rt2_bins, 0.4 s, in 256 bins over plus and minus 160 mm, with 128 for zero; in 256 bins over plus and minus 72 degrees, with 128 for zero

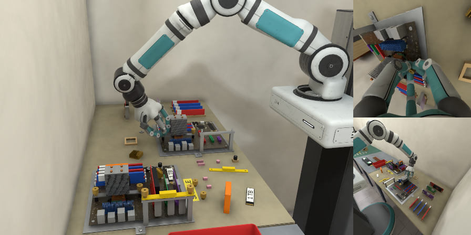R 533 -192 849, -51 -14 -85, 37 -93 -7, 13, tips 0 -10 146, 10 -2 144, 12 11 145, -14 11 149, -14 -4 148. Base. Camera 682 844 1332, -18 -91 -38, -98 19 1

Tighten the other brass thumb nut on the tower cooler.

0 128 128 128 93 104 62 255 128 128 128 128 127 128 126 128 127 130 127 127 125 131 130 128 128 128
